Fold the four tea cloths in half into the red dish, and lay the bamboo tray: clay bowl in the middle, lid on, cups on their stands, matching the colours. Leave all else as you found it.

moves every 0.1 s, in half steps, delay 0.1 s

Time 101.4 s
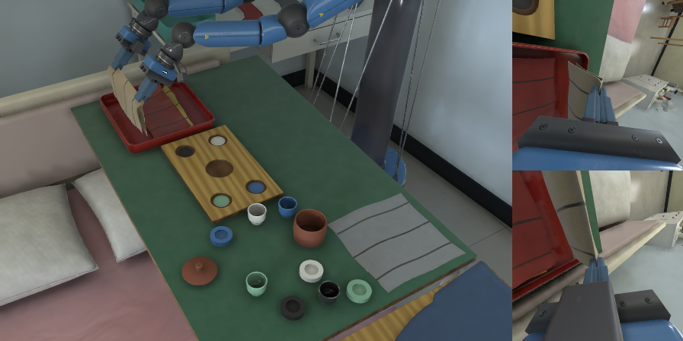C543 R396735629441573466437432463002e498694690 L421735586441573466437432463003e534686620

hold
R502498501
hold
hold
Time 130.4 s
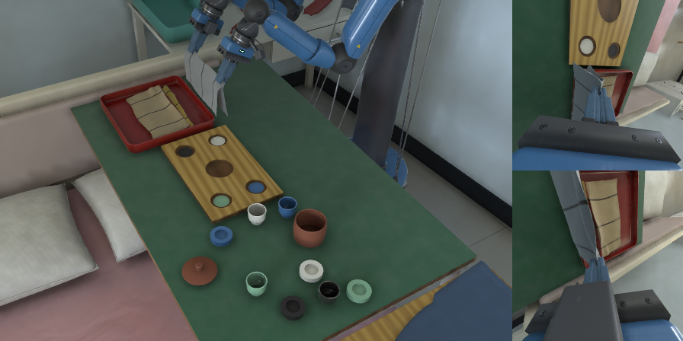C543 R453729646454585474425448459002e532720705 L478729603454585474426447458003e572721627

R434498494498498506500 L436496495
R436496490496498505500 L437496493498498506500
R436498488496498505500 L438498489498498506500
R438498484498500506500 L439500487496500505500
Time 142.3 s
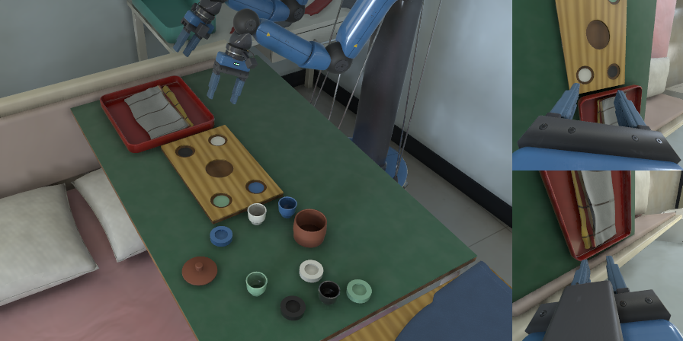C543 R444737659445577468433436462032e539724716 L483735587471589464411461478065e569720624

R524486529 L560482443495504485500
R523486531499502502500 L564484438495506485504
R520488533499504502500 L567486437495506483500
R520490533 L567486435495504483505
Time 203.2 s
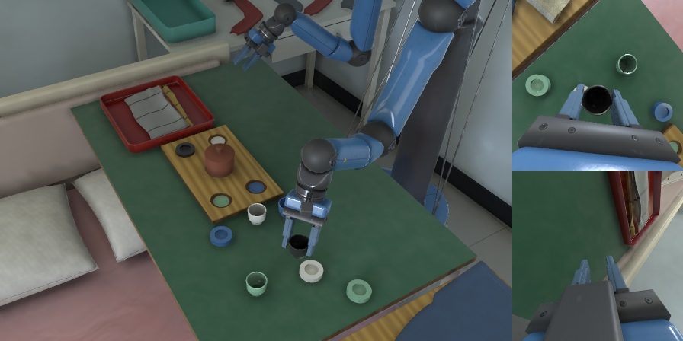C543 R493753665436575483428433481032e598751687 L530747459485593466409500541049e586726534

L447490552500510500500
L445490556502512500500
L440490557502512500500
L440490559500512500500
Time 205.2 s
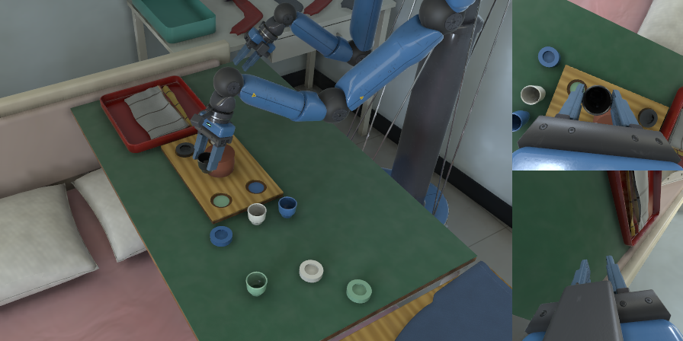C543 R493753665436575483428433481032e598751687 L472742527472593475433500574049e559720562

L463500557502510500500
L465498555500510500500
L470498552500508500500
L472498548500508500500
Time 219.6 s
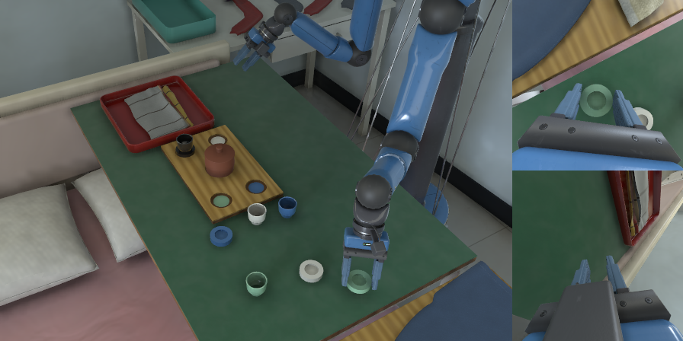C543 R493753665435575483428433481032e598751687 L567761444495593463401500513057e602733534

L471478518500502500500
L464478525
L455478529500502500500
L448478532
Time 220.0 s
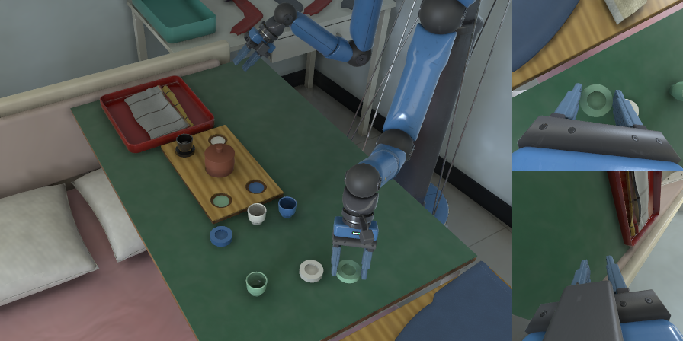C543 R493753665436575483428433481032e598751687 L560756448494593463401500514057e599733534

L442478537500502500500
L437482541
L437486541500502500500
L439490541
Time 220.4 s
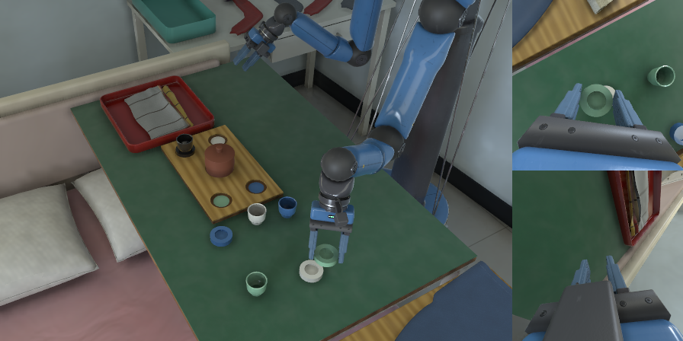C543 R493753665436575483428433481032e598751687 L546752456494593463401500516057e593732537

L439496541502502500500
L439498541502504500500
L437498543
L432498546500502500500
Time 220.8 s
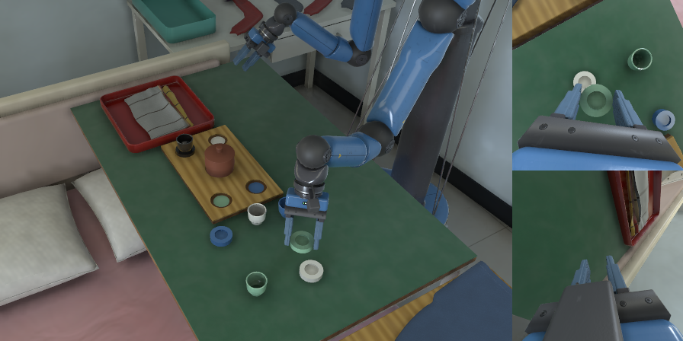C543 R493753665436575483428433481032e598751687 L532751465494593464402500518057e587731540

L428500547500504500500
L428500547
L429500550500502500500
L429498552500504502500
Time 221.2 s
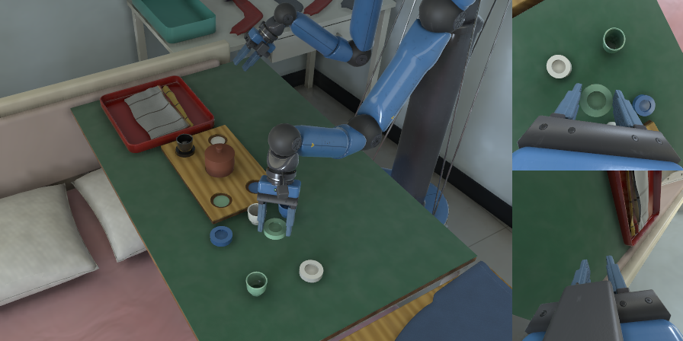C543 R493753665436575483428433481032e598751687 L517752476493593464402500519057e579728543

L433500552
L437500551500502500500
L444500550500504500500
L450500551
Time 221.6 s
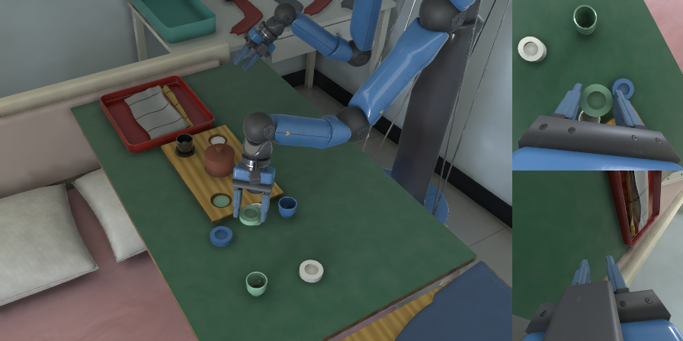C543 R493753665436575483428433481032e598751687 L502752487492593464402500521057e571725548

L458500550
L466502549500502500500
L470506548
L470508548500502500500
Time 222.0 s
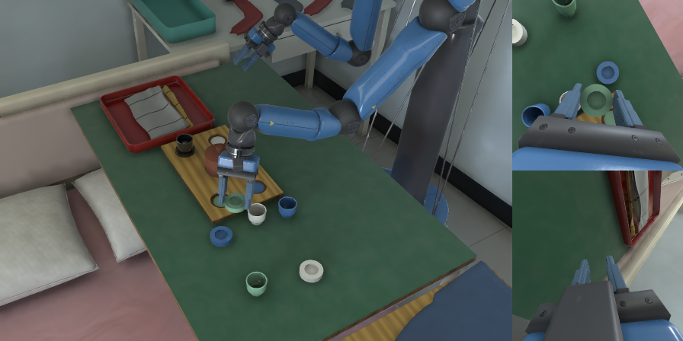C543 R493753665436575483428433481032e598751687 L493752499491593464403500523057e566723553

L473512546
L475514545
L478516539
L481514531500502500500
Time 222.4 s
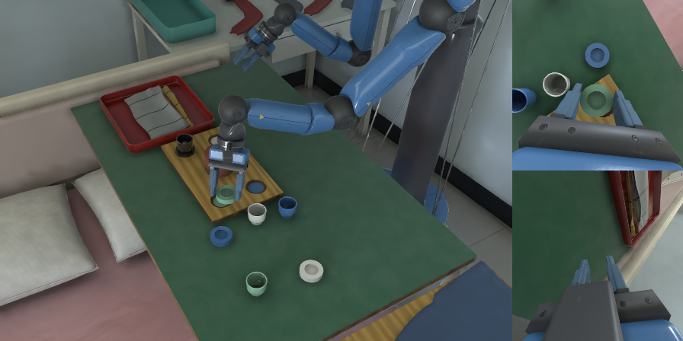C543 R493753665436575483428433481032e598751687 L487756509491593463403500524057e564723558

L486516524
L489516519
L494514511
L497512508
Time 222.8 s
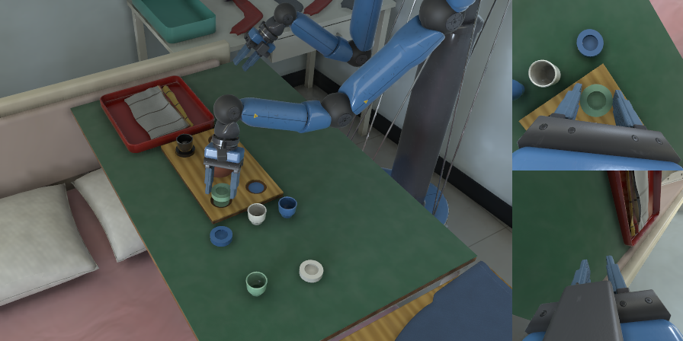C543 R493753665436575483428433481032e598751687 L484759514491593464403501525057e563723560

L497514506
L499514504
L500512502
L500510500
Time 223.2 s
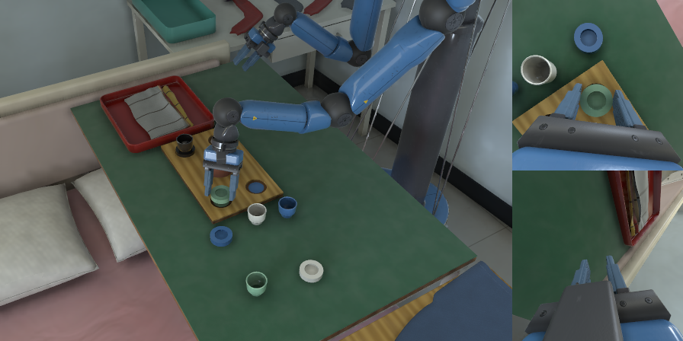C543 R493753665436575483428433481032e598751687 L483763515491593464403500525057e563723561

L500506500
hold
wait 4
L500502502
hold
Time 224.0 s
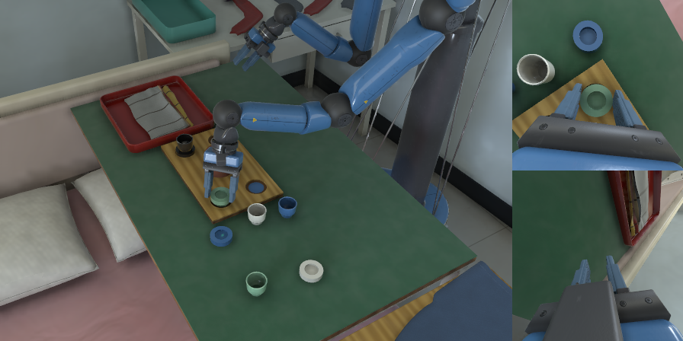C543 R493753665436575483428433481032e598751687 L483764515491593464403500525057e563723561

L502504500
L502504500
L500504500
L500506502
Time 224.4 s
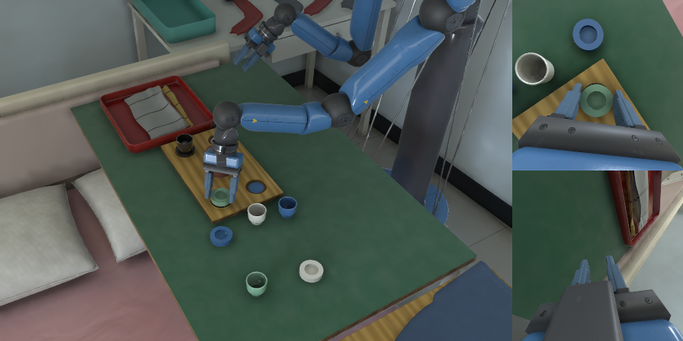C543 R493753665436575483428433481032e598751687 L483765515491593464403500525057e563723561

L500506502
L502504500
L502504500
hold
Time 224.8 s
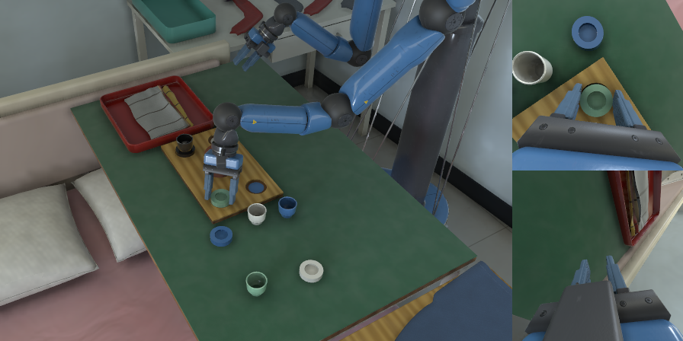C543 R493753665436575483428433481032e598751687 L483766515491593464403500525057e563724561

L500502500
hold
hold
L500500500500500500515
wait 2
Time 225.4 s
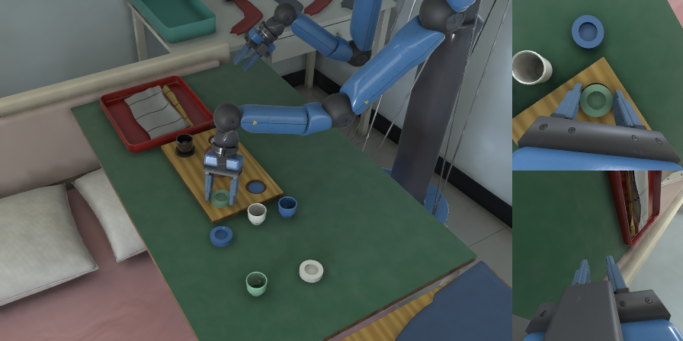C543 R493753665436575483428433481032e598751687 L483767515491593464403500525057e564724561

L500498500
L500490500
L500482500
L500476500
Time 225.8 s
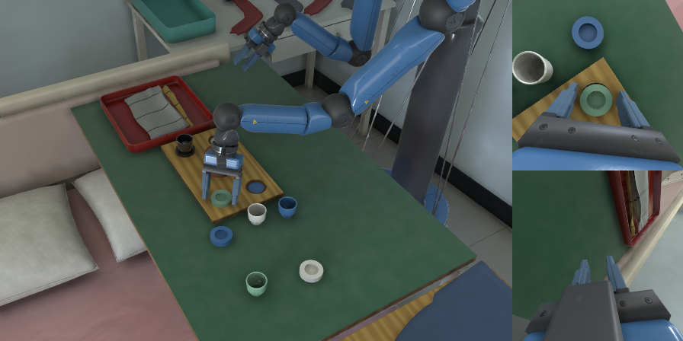C543 R493753665436575483428433481032e598751687 L483765515491593464403500525072e563724561

L500470500
L500468500
L500470500
L500474500
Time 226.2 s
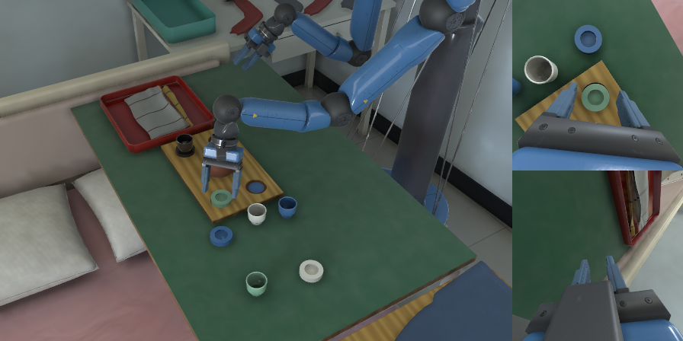C543 R493753665436575483428433481032e598751687 L483759515491593464403500525072e563723561

L500480500
L502490500
L500496500
hold
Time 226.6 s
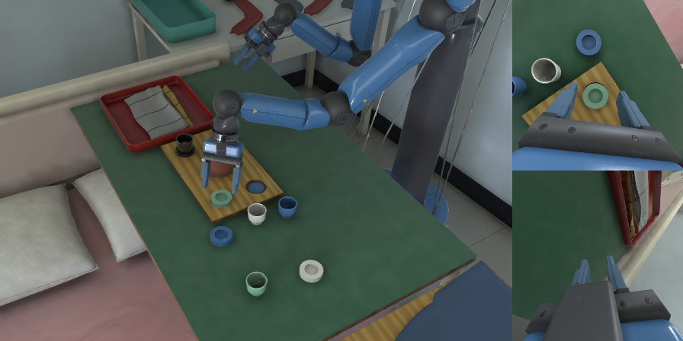C543 R493753665436575483428433481032e598751687 L483756515491593464403500525072e562722561

hold
L503498492500502500500
L506498485
L507496479
L508496477
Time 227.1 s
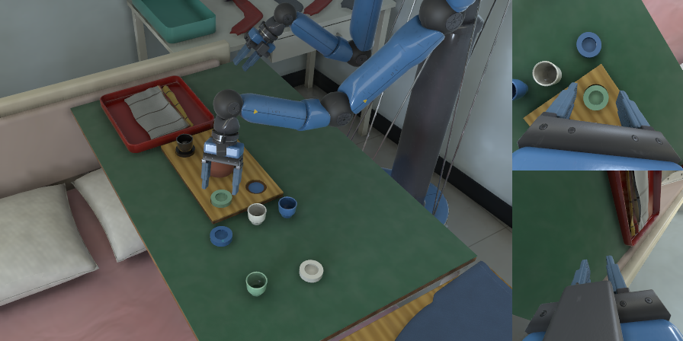C543 R493753665436575483428433481032e598751687 L484755513491593464403500525072e562722560

L506494475500502500500
L508494473
L511494469500502500500
L511496465500502500500
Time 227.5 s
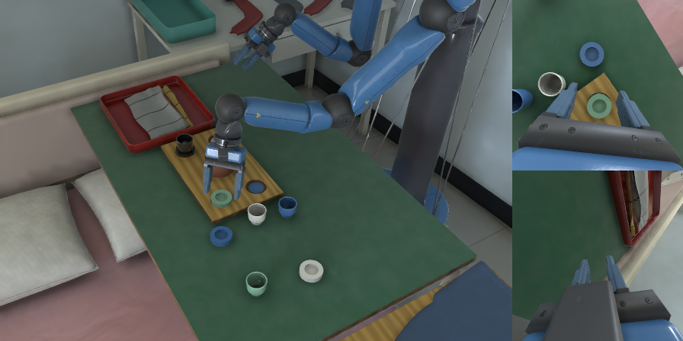C543 R493753665436575483428433481032e598751687 L485754508490593464404500526072e563721557

L510496463500504500500
L512496461500502500497
L512494461500502500500
L512496459500504500497
